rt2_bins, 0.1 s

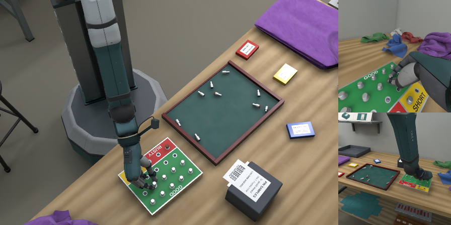R 726 -35 42, 40 41 -82, 73 -68 2, 2, tips 15 34 124, 16 57 126, 7 45 66. Camera 1164 -145 1133, -50 19 -84, 38 93 -1

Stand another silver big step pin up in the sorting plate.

0 128 128 127 128 128 128 255 128 128 128 128 128 128 128 128 128
